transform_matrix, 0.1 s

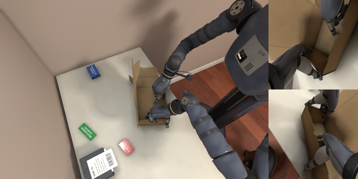R 430 -26 16, -7 -7 -100, 70 71 -9, 75, tips 15 -12 123, 15 112 121, 6 44 74, -10 40 66, -21 39 60. L 494 144 56, 14 36 -92, -87 49 6, 67, tips 15 12 123, 15 -97 126, 7 -42 73, -10 -40 66, -21 -39 60. Base. Camera 623 381 776, -4 -52 -85, -100 9 0
right matrix: -0.712 0.700 -0.065 0.430 0.703 0.708 -0.067 -0.026 -0.001 -0.094 -0.996 0.016; gripper: 0.075; thumb: 0.015 -0.012 0.123; index: 0.015 0.112 0.121; middle: 0.006 0.044 0.074; ring: -0.010 0.040 0.066; little: -0.021 0.039 0.060
left matrix: -0.473 -0.869 0.142 0.494 -0.794 0.491 0.360 0.144 -0.382 0.057 -0.922 0.056; gripper: 0.067; thumb: 0.015 0.012 0.123; index: 0.015 -0.097 0.126; middle: 0.007 -0.042 0.073; ring: -0.010 -0.040 0.066; little: -0.021 -0.039 0.060
base: 0.000 0.000 0.000

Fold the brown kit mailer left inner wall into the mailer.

right matrix: -0.705 0.701 -0.107 0.430 0.709 0.697 -0.109 -0.029 -0.002 -0.153 -0.988 0.003; gripper: 0.060; thumb: 0.015 -0.013 0.123; index: 0.014 0.091 0.127; little: -0.020 0.039 0.059
left matrix: -0.463 -0.880 0.107 0.493 -0.805 0.468 0.365 0.154 -0.371 0.082 -0.925 0.043; index: 0.015 -0.094 0.126; middle: 0.006 -0.046 0.085
